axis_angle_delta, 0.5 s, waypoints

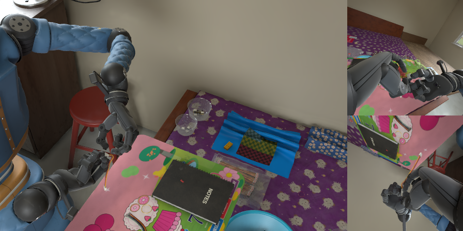R 558 37 466, 22 89 39, -6 41 -91, 0, tips 17 37 109, 24 50 106, 6 44 68, -13 41 60. L 565 48 464, -7 -83 -55, -100 9 0, 6, tips 17 -30 107, 25 -62 109, 6 -44 75, -13 -41 67. Camera 963 -453 1254, -28 64 -72, 90 43 4

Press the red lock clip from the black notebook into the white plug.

right position: 0.0 0.0 0.0; thumb: 0.1 0.6 -0.4; index: 0.0 0.0 0.1; middle: 0.0 0.0 0.0; ring: 0.0 0.0 0.0
left position: 0.0 -0.7 -0.5; rotation: 0.88 0.17 0.45 1.1; gripper: 0.5; thumb: 0.0 -0.2 0.0; index: -0.1 0.2 0.0; middle: 0.0 0.0 0.0; ring: 0.0 0.0 0.0
